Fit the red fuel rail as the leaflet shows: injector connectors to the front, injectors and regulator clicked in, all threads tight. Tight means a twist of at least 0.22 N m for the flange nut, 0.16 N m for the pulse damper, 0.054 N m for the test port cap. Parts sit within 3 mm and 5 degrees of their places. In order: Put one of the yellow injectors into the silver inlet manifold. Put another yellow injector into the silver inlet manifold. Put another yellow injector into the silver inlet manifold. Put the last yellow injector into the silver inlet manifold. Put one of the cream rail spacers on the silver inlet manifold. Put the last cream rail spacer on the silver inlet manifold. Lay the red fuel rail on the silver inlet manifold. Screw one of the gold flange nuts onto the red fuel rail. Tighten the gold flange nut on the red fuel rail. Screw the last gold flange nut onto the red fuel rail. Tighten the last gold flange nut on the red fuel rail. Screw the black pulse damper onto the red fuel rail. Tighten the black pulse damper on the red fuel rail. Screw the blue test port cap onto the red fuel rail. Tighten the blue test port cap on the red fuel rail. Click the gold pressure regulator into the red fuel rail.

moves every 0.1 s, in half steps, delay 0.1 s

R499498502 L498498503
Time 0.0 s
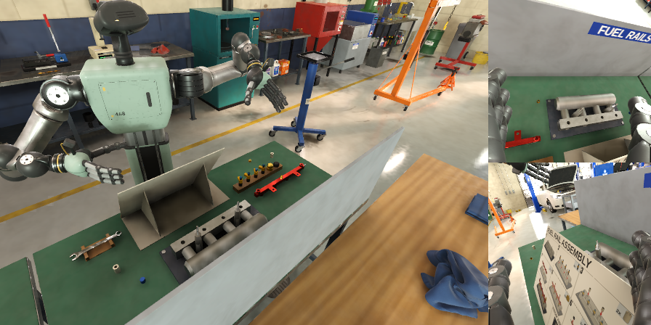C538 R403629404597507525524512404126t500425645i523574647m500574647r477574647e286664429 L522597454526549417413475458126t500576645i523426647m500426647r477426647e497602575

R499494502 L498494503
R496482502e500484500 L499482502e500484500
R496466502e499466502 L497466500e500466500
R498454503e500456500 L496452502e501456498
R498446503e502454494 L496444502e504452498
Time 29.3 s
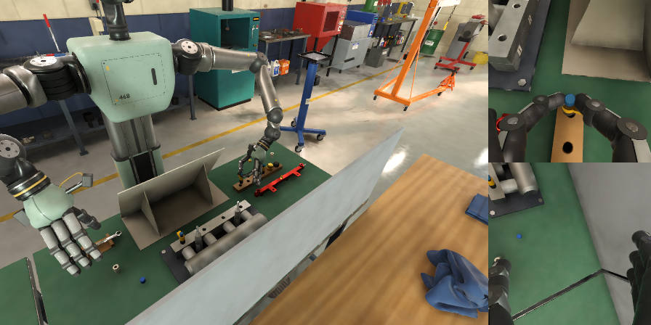C538 R420622326548586484538463415126t500425645i523574647m500574647r477574647e317579356 L506686460445565447432501573007t500513644i523412640m500489646r477412640e518589552

L489440419501492498500i500505502r500505502
L480448407501492498500
L472458404500492500500
L466468403500492500500i500504502r500504502e520514443
L462474402498490499500e522516435
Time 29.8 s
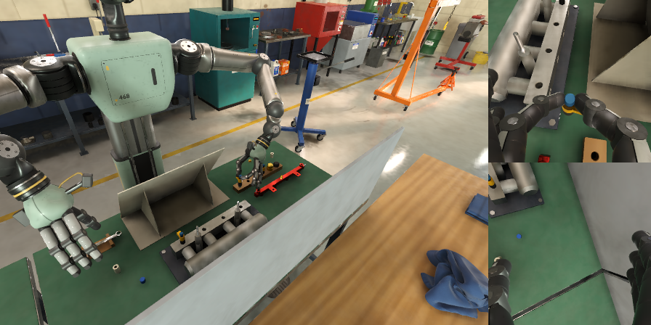C538 R420622326548586484538463415126t500425645i523574647m500574647r477574647e317579356 L503671438449565444427501568007t500513644i523419643m500489646r477419643e521590545

L456480403498490499500
L452486405498490499500
L448494404498490499500
L445500408498490499500
L440508411500490500500e502530413
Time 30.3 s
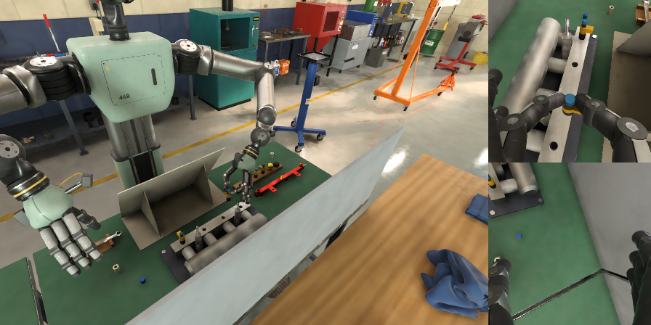C538 R420622326548586484538463415126t500425645i523574647m500574647r477574647e317579356 L492667410454565439421502561007t500513644i523422645m500489646r477422645e525596526

L438516417498488499500e497530414
L437526436498488499500
L438536459498490499500
L453536484498492499500
L468532504
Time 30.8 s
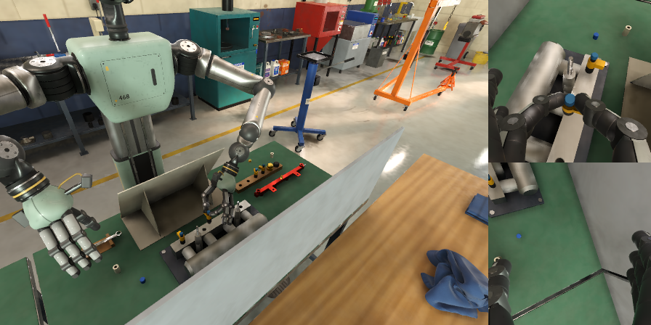C538 R420623326548586484538463415126t500425645i523574647m500574647r477574647e316579356 L475673390460565435415502553007t500513644i523422645m500489646r477422645e524606507

L486518510
L497504505
hold
hold
hold
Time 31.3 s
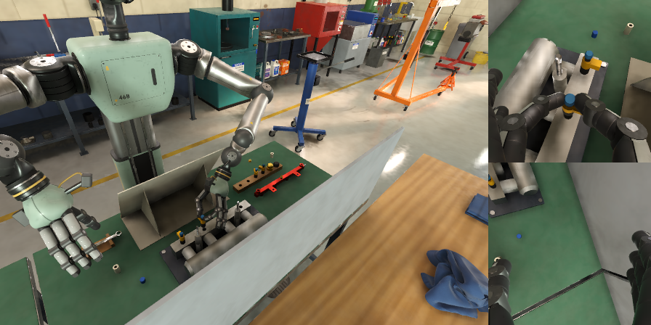C538 R420622326548586484538463415126t500425645i523574647m500574647r477574647e316579356 L471678390462565434415502552007t500513644i523422645m500489646r477422645e522609506

hold
L499498504
L501498506
hold
hold
hold
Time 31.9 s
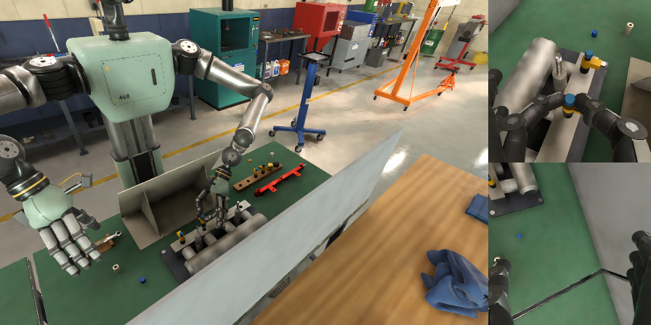C538 R420622326548586484538463415126t500425645i523574647m500574647r477574647e316579356 L471678390462565434415502552007t500513644i523422645m500489646r477422645e522609507

L499506504503500500500
L501512506504500501500
L500514503
L500514503502500501500
L499512504
L500508503
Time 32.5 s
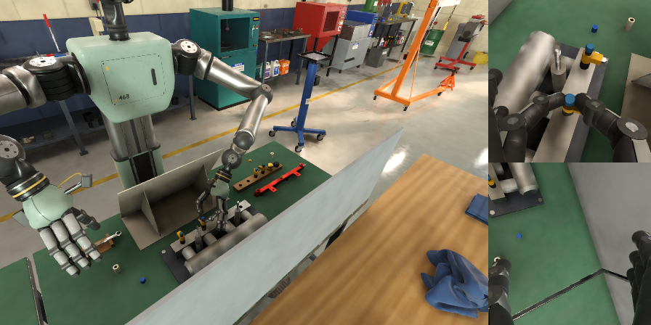C538 R420622326548586484538463415126t500425645i523574647m500574647r477574647e316579356 L471681391461566436415500552007t500513644i523422645m500489646r477422645e522610506

L500506503
L500504503
L499502502
hold
hold
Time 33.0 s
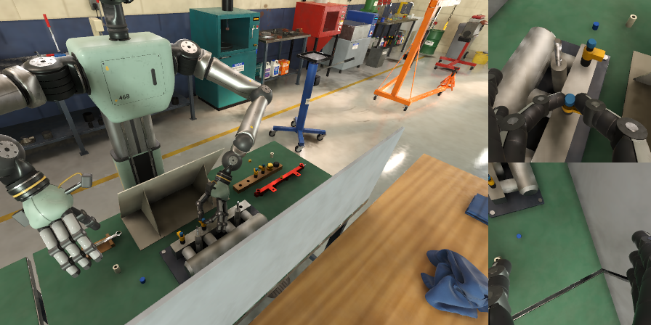C538 R420622326548586484538463415126t500425645i523574647m500574647r477574647e316579356 L471683390461566436415500552007t500513644i523422645m500489646r477422645e521611505

hold
L499504504t500480490m500529483
L500510503499502502500t500478489m500531482
L497512500
L497512500
L497514500500500500500
